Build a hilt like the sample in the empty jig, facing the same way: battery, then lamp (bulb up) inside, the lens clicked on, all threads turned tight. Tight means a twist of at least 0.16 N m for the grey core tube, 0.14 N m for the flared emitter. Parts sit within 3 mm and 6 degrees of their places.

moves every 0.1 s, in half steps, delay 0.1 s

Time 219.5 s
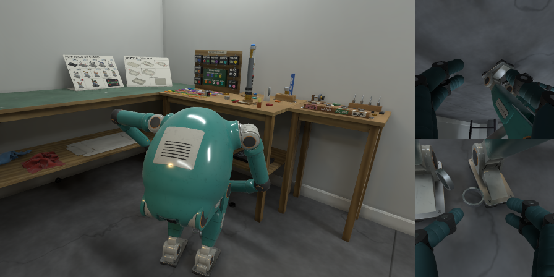C519 R494731558447559440418481554056t500463645i512536647m488535647e581667553 L414700611514587453596500529054t500536646i512465647m488465647e367591611

R480504441497496503500
R491502467
R496500487
hold
hold
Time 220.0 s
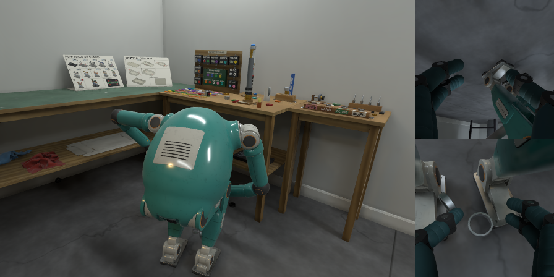C519 R491732548447557437417481552056t500463645i512536647m488535647e579669547 L414700611514587453596500529054t500536646i512465647m488465647e367592611

R502502499500494500500t500503500i500497500m500498500
R502504499500486500500i500498500
R499508498500478500500t500507499i500495499m500495499
R497510499500472500500t500502500i500498500m500498500
R499510498500474500500t500499500
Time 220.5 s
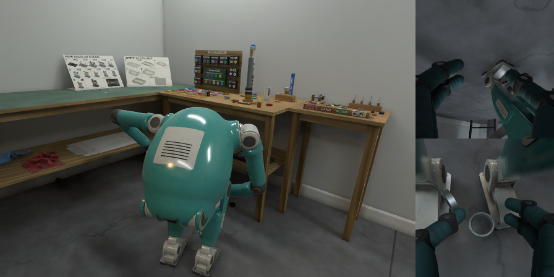C519 R491733547455557431412481542048t500468645i512533646m488532646e576669551 L414700611514587453596500529054t500536646i512465647m488465647e367592611

R499510498499480498500m500501500
R499514498499488498500
R500516500500494500500
R500518500
R500518500
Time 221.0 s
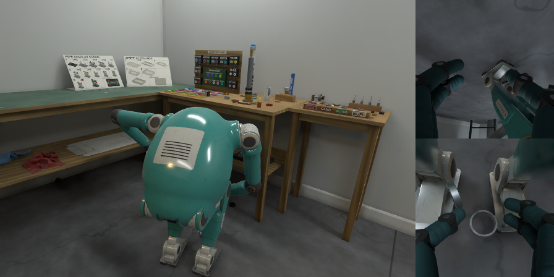C519 R491737547464557426407481531050t500466645i512533647m488533646e569669556 L414700611514587453596500529054t500536646i512465647m488465647e367592611

hold
hold
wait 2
R501502502
hold
R500502500
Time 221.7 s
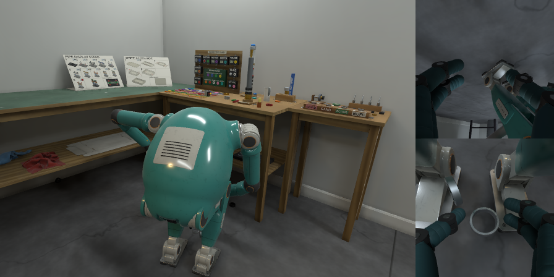C519 R491739547464557426407481531050t500466645i512533647m488533646e568670556 L414700611514587453596500529054t500536646i512465647m488465647e367592611

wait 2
R501502502
hold
Re492506482
Re485510467
R499500498e482510466
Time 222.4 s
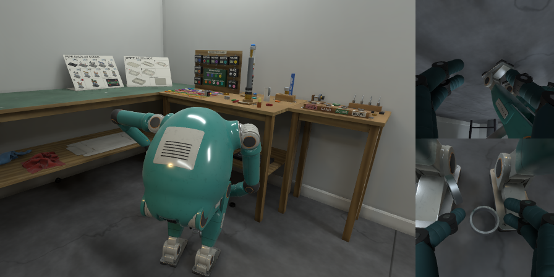C519 R491739547464557426407481531050t500466645i512533647m488533646e567670555 L414700611514587453596500529054t500536646i512465647m488465647e367592611

R500500500e482508466
Re482508470
hold
hold
hold
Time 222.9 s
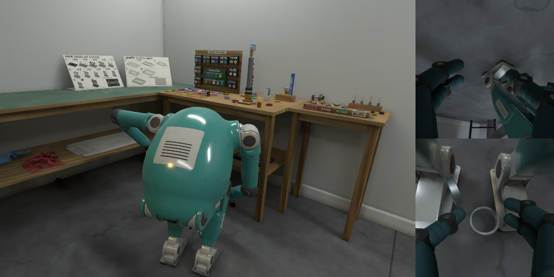C519 R491740547464557426407482531050t500466645i512533647m488533646e563672547 L414700611514587453596500529054t500536646i512465647m488465647e367592611

Rt500503500i500497500m500497500
R499502503499500498500i500498500m500498500
Rt500506499i500496499m500496499
Rt500501500i500499500m500499500
Rt500504500i500496500m500497500
Rt500501500i500499500m500500501
Rt500504500i500497500m500497500
Rt500498500i500501500m500500501
Rt500503500i500497500m500496500
Rt500503500i500496500m500495500
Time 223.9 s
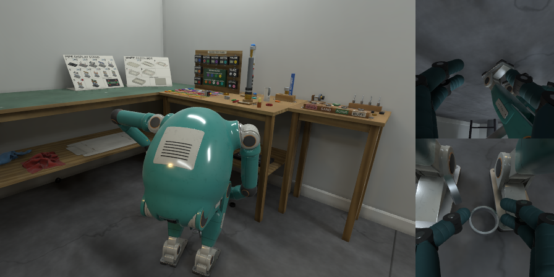C519 R490740547464557426407482531039t500472645i512528646m488528647e562672548 L414700611514587453596500529054t500536646i512465647m488465647e367591611

hold
Ri500498500m500497499
Rt500503499i500498499m500496499
Rt500502500i500499500m500498500
Rt500503500i500499500m500497500
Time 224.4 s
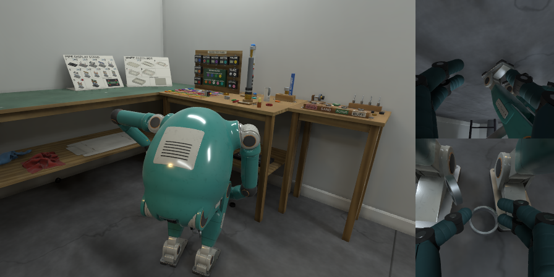C519 R490740547464557426407482531033t500475645i512524646m488525646e562672548 L414700611514587453596500529054t500536646i512465647m488465647e367591611

R501494502
R501490504i500499500m500496499
R502488506t500503499i500498500
R501490504t500499500i500500501m500501500
R501494502
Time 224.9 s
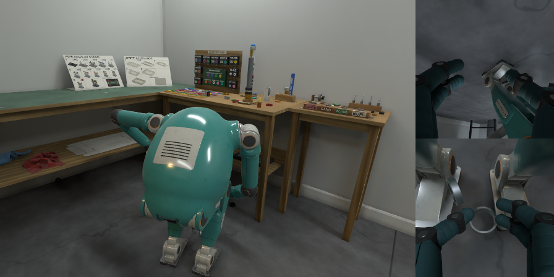C519 R491738548464557426407482531027t500478645i512522646m488521646e563672548 L414700611514587453596500529054t500536646i512465647m488465647e367591611

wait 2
R500500500
Rt500495502i500504501m500504502
Rt500481505i500515503m500517504
Rt500464504i500533503m500534504
Rt500461500i500537501m500535501
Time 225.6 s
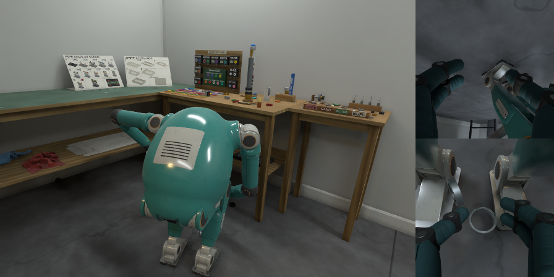C519 R491737548464557426407482531051t500465649i512532649m488533650e563672548 L414700611514587453596500529054t500536646i512465647m488465647e368591611

Rt500469497i500533498m500533497
Rt500483496i500522496m500521495
Rt500491497m500512496
Rt500495498i500506498
Rt500499499i500501499m500500499
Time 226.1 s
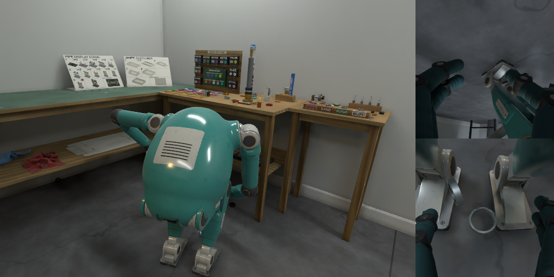C519 R491737548464557426407482531126t500427646i512572648m488572647e563672548 L414700611514587453596500529054t500536646i512465647m488465647e367591611

Rt500509499i500491499m500491500
Rt500512500i500489500m500488500
Rt500511499i500490499m500489499
Rt500508500i500490500m500489500
Rt500506500i500489500m500488500
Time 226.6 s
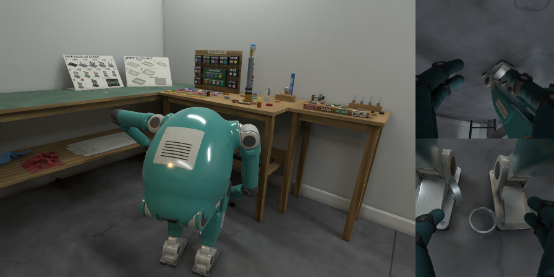C519 R491737548464557426407482531105t500439646i512561647m488560647e563672548 L414700611514587453596500529054t500536646i512465647m488465647e367591611

Rt500505500i500489500m500488500
Rt500505500i500489500m500488499
Rt500507500i500489496m500488493
Rt500508500i500489492m500488488
Rt500509500i500487486m500489486
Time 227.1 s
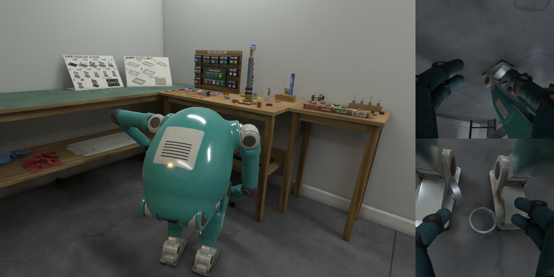C519 R491737548464557426407482531077t500448646i512543645m488540643e563672548 L414700611514587453596500529054t500536646i512465647m488465647e367591611

Rt500509495i500492489m500496493
Rt500509492m500497495
Rt500509489i500498496
hold
Rt500503494
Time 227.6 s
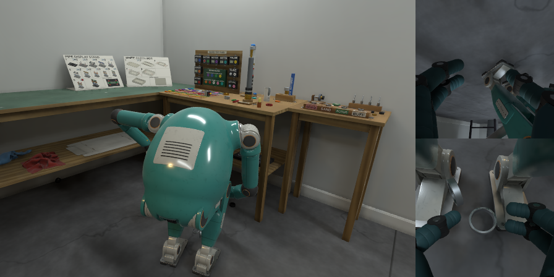C519 R491737548464557426407482531052t500463637i512532631m488531631e563672548 L414700611514587453596500529054t500536646i512465647m488465647e367591611

Rt500503495
Rt500503496
Rt500501502i500498500m500498500
Rt500500501i500501500m500501500
Rt500501499i500501500m500501500
Ri500501500m500501500
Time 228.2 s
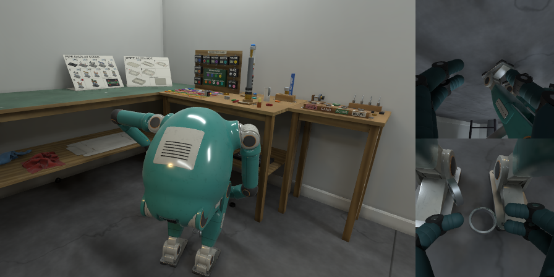C519 R491737548464557426407482531048t500466632i512531630m488531631e563672548 L414700611514587453596500529054t500536646i512465647m488465647e367591611

Rt500501498
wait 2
R497506492t500499501
R493514485499500498500t500501501i500498500m500498500
R492518484t500502500
R494518487t500501500i500499500
R495514491t500501499i500499500
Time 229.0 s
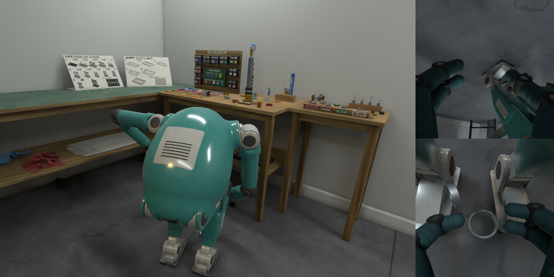C519 R490740546465557426406483531046t500468630i512530630m488530631e562672547 L414700611514587453596500529054t500536646i512465647m488465647e367591611

R499512496
hold
hold
hold
Rt500506500i500495500m500495500
hold
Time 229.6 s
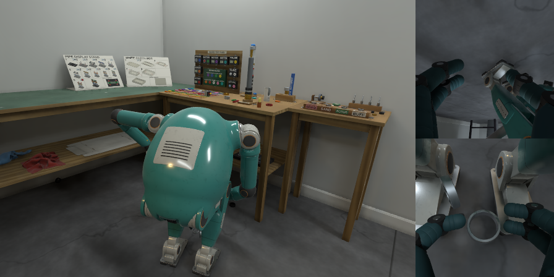C519 R489742545465557426407483531044t500469630i512530630m488530631e560673547 L414700611514587453596500529054t500536646i512465647m488465647e367591611

Ri500495500m500495500
Rt500503500i500497500m500496500
Rt500499499i500500499m500499499
hold
Rt500501499i500499500m500498499
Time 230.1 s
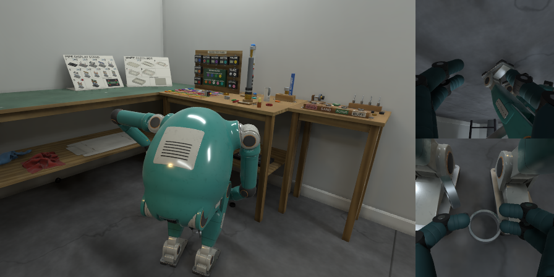C519 R489742545465557426407483531034t500474630i512524630m488525631e561673547 L414700611514587453596500529054t500536646i512465647m488465647e367591611

hold
hold
Ri500499500m500498500
Rt500502499i500499500
R503498508500502500500m500497500
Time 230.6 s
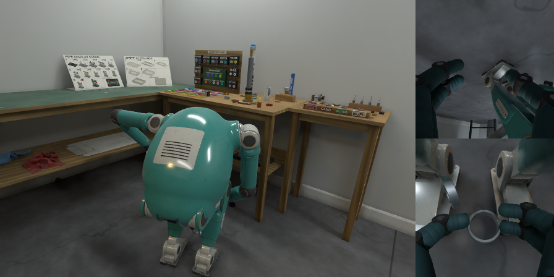C519 R489742545465557426407483531034t500473629i512523630m488525630e561673547 L414700611514587453596500529054t500536646i512465647m488465647e367591611

R506496519499506498500
R512496536499514498500i500499500
R520496554500520500500
R526498565500524500500
R527500569500526500500
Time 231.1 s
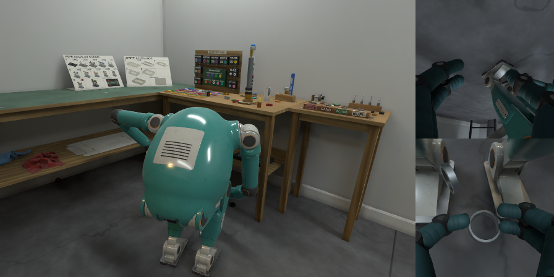C519 R493741554457557430411484542032t500474629i512522630m488524631e563672548 L414700611514587453596500529054t500536646i512465647m488465647e367591611

R532500565500530500500
R539500561500534500500
R544500557500536500500
R546500554500538500500
R546500554500538500500
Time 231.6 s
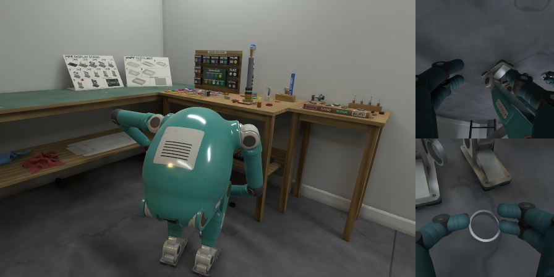C519 R502741571438557446427484566032t500474629i512522630m488524631e571671548 L414700611514587453596500529054t500536646i512465647m488465647e367591611

R547502552500538500500
R548502554500538500500
R548502554500540500500
R542502549500536500500t500502500m500498499
R537504542500530500500t500501501i500501501m500501500
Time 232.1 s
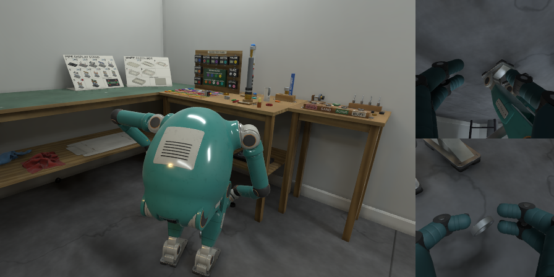C519 R515741586423557471455484588030t500475629i512522630m488522630e579669543 L414700611514587453596500529054t500536646i512465647m488465647e367591611

R525514530500522500500
R511516513m500501501
hold
R498500501502500499500
hold
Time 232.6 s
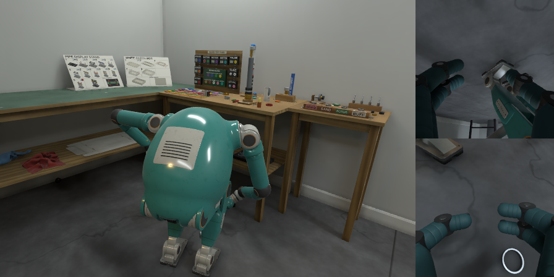C519 R519743591420557481466484593030t500476630i512523631m488523631e579669542 L414700611514587453596500529054t500536646i512465647m488465647e367591611

hold
hold
R497492497498492501500
R495484491497484499500
R491476486497476499500
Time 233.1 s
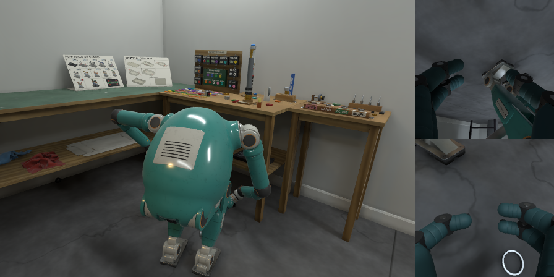C519 R518742591421557478463484591030t500476630i512523631m488523631e579669542 L414700611514587453596500529054t500536646i512465647m488465647e368591611

R489472480496468499500
R487468479495464497500
R487468479495464497500
R485472475495464497500
R482478472495464497500
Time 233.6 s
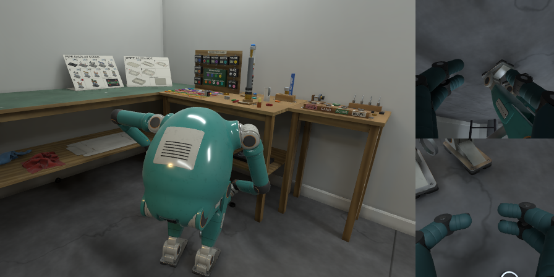C519 R515735585432557454437488577030t500476630i512523631m488523631e580668549 L414700611514587453596500529054t500536646i512465647m488465647e367591611

R477484470497464497500
R474490467497464497500
R473494465497464497500
R471496463497466497500
R471498463496466495500
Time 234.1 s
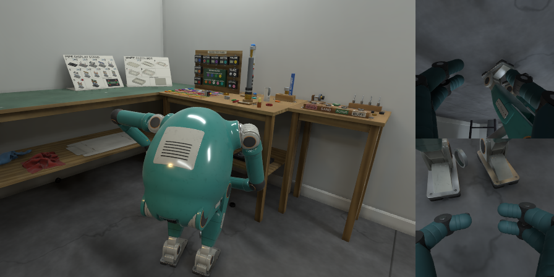C519 R509731575453557433415493553030t500476630i512523631m488523631e575668557 L414700611514587453596500529054t500536646i512465647m488465647e367591611

R471496465496464495500
R473496465497464497500
R473496463497464497500
R472496461499466496500
R473498458499468496500
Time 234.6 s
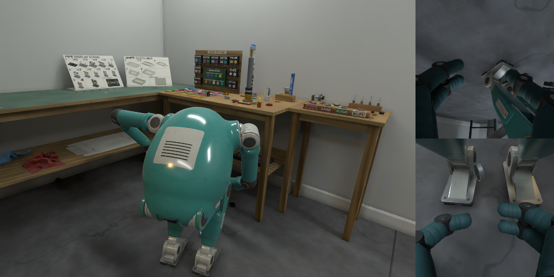C519 R502731565480556420403497522030t500476630i512523631m488523631e564668563 L414700611514587453596500529054t500536646i512465647m488465647e368591611

R478504448499474496500
R483510438499484496500
R489514436499492498500
R495516441
R497516448
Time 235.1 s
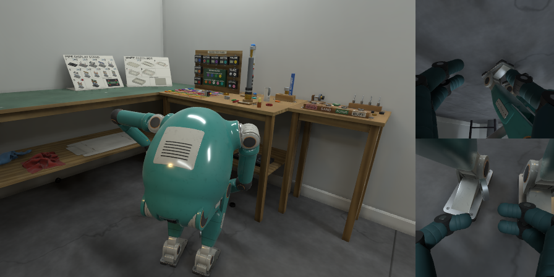C519 R498733550496556417400500505030t500476630i512523631m488523631e557670560 L414700611514587453596500529054t500536646i512465647m488465647e368591611

R499512458
R497506478
hold
hold
hold
Re508496516
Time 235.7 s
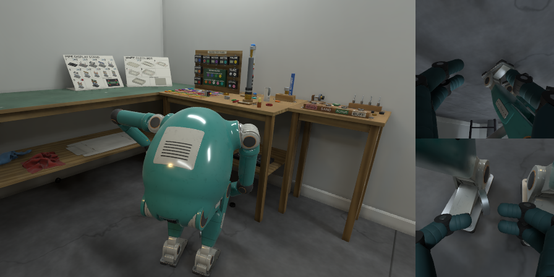C519 R498735543495556417400500506030t500476630i512523631m488523631e558671555 L414700611514587453596500529054t500536646i512465647m488465647e367591611

Re516490535
R502500499e518484547
Re517482551
Re513480552
Re509478552
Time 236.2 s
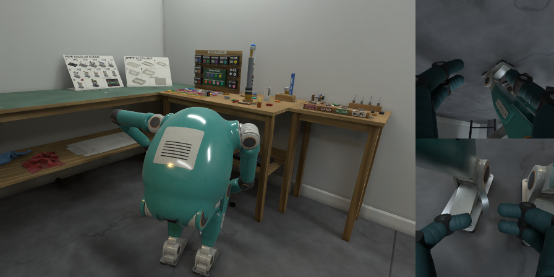C519 R497735543495556417400500506030t500476630i512523631m488523631e561668563 L414700611514587453596500529054t500536646i512465647m488465647e367591611

Re505478551
R501504497497498503500e496484537
R500508494492494507500e482496515
R496510489490490508500
R496510487490488508500
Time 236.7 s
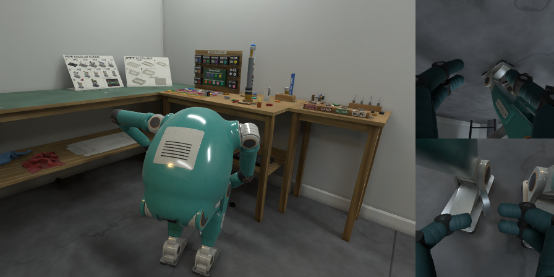C519 R497736542496554416400498504030t500476630i512523631m488523631e560664574 L414700611514587453596500529054t500536646i512465647m488465647e367591611

R497510486491492505500
R499510484495496504500
R500510481
R500510481
R500508487
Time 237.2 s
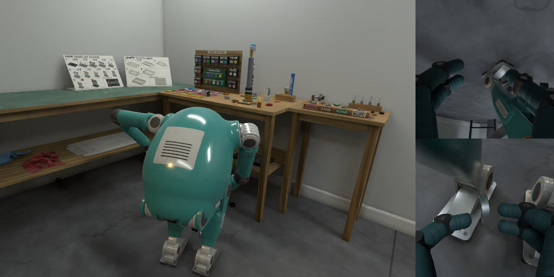C519 R497738538499548412400494498030t500476630i512523631m488523631e555666571 L414700611514587453596500529054t500536646i512465647m488465647e368591611

hold
R499500498
hold
R500500500
Re498496507
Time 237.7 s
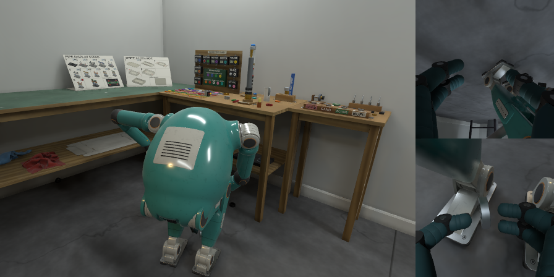C519 R497739536499549413400494498030t500476630i512523631m488523631e555666570 L414700611514587453596500529054t500536646i512465647m488465647e367591611

Re498492518
Re497490522
Rt500505500i500495500m500495500e496490520
hold
R500502500t500505500i500495500m500495500
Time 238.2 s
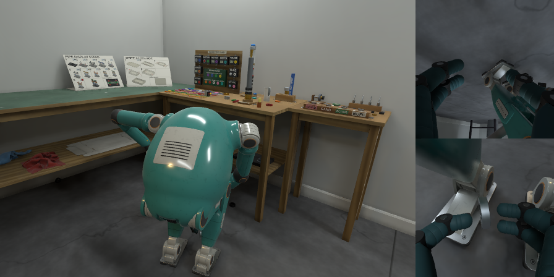C519 R497739536499549413400494498026t500478630i512521631m488521631e554664574 L414700611514587453596500529054t500536646i512465647m488465647e367591611

Rt500503500i500495500m500495500
R501500502t500502500i500495500m500495500
R501498508t500502500i500495500m500495500
R501498516t500503500i500495500m500495500
R502498525t500504500i500495500m500495500
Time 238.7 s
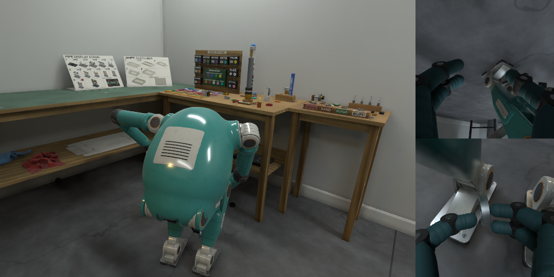C519 R497739537499549413400494498014t500483630i512513631m488514631e554664575 L414700611514587453596500529054t500536646i512465647m488465647e367592611

R502496531t500504500i500495500m500495500
R503494535t500504500i500495500m500494500
R505494534t500504500i500494500m500494500
R505494532t500505500
R504494526t500505499
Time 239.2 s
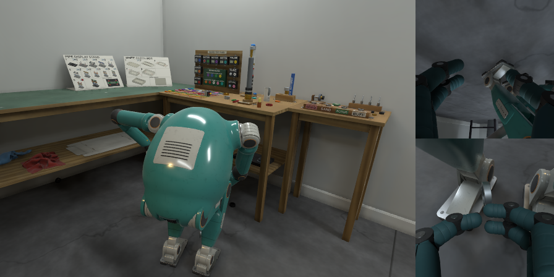C519 R498738546499549413400494498000t500489630i512506631m488506631e553662578 L414700611514587453596500529054t500536646i512465647m488465647e367592611

R503496516t500505499
Rt500501499i500499499m500498499
Rt500503498i500497498m500496498
Rt500506496i500494496m500494496
Rt500506496
Rt500499498i500502499m500503499
Rt500489502i500513501m500513501
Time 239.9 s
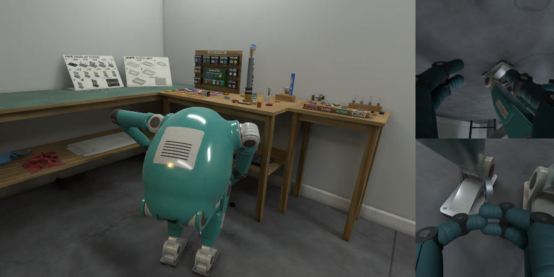C519 R498737548499549413400494498000t500495628i512502629m488502629e553662579 L414700611514587453596500529054t500536646i512465647m488465647e367592611

Rt500484502i500516501m500516501
Ri500515501m500515501
Ri500509501m500509501
hold
hold
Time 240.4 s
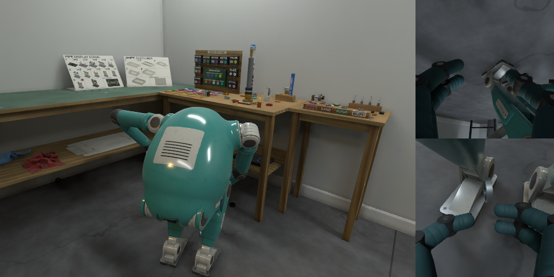C519 R498737548499549413400494498024t500479629i512520631m488520631e553662579 L414700611514587453596500529054t500536646i512465647m488465647e367592611

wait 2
R499500496
R496500482
R493500466500498500500
R492500458e500508494
R493500460499498498500
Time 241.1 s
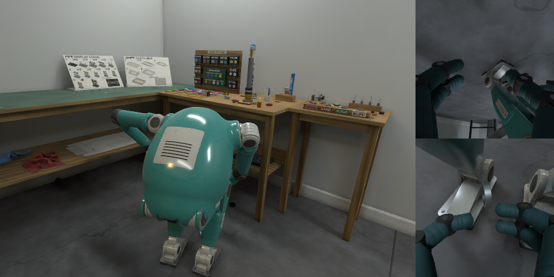C519 R498737545499549413400494497025t500478630i512520631m488520631e553662578 L414700611514587453596500529054t500536646i512465647m488465647e367592611

R498504469
R499508477
R500510481
R499510485
R499506492
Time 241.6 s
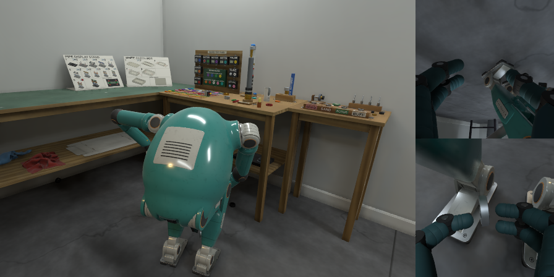C519 R497739537501548412400494496025t500478630i512520631m488520631e553664575 L414700611514587453596500529054t500536646i512465647m488465647e368591612

hold
hold
Rt500503500i500498500m500498500
Rt500506500i500495500m500495500
Ri500495500m500495500
Rt500504500i500495500m500495500
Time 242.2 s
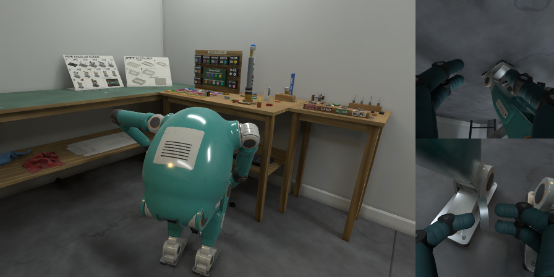C519 R497739536501548412400494496021t500481630i512518631m488519631e553664574 L414700611514587453596500529054t500536646i512465647m488465647e368591611

Rt500503500i500495500m500495500
Ri500495500m500495500
Rt500503500i500495500m500495500
Rt500504500i500495500m500495500
Rt500501500i500495500m500495500
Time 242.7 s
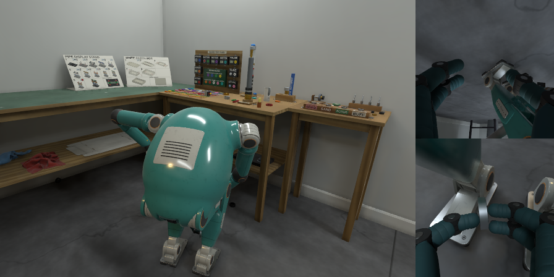C519 R497739536501548412400494496009t500486630i512511631m488511631e553664574 L414700611514587453596500529054t500536646i512465647m488465647e368591611

Rt500501499i500499499m500498499
Rt500504496i500497497m500497497
Rt500508495i500495496m500495496
Rt500508496i500493497m500494497
hold
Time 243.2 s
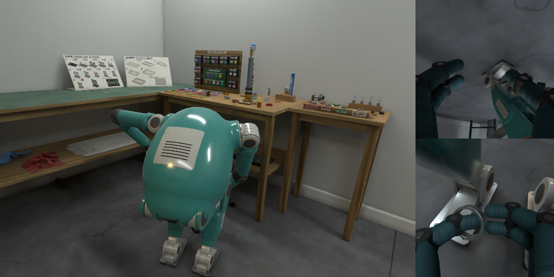C519 R497739536501548412400494496000t500490627i512507629m488507629e553664574 L414700611514587453596500529054t500536646i512465647m488465647e368591611

Rt500504498i500495498m500496499
Rt500505498i500494498
hold
Ri500493497m500498500
R502496512t500506497
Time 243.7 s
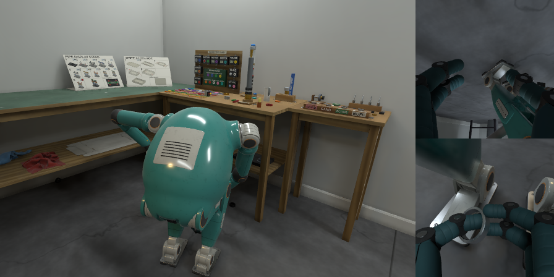C519 R497739536501548412400494496000t500492628i512506630m488502628e553664574 L414700611514587453596500529054t500536646i512465647m488465647e368591611

R504492530m500497499
R505488545i500492496
R506486551
R508486556
R510486562503502501500
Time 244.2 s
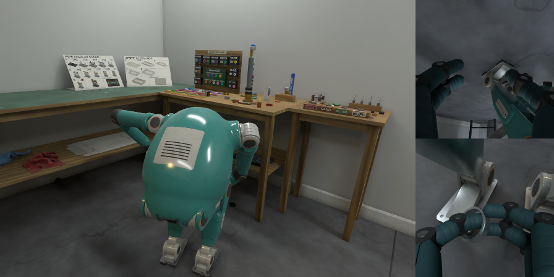C519 R498737544501548413400494496000t500492628i512506631m488501628e553662578 L414700611514587453596500529054t500536646i512465647m488465647e368591611

R514486561509510501500
R522490552513516500500e554480524
R525494544518522498500e572480518
R528498539521526499500e581480509
R529498537523530499500
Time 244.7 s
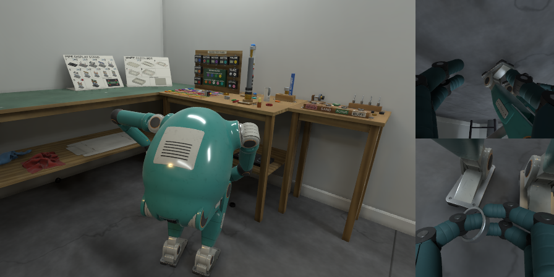C519 R502734559492556418400494506000t500492628i512506631m488501628e563658584 L414700611514587453596500529054t500536646i512465647m488465647e368591611

R529498537522530497500
R527498537523530494500
R527498537523528492500
R529496535523528492500
R529496535520530491500
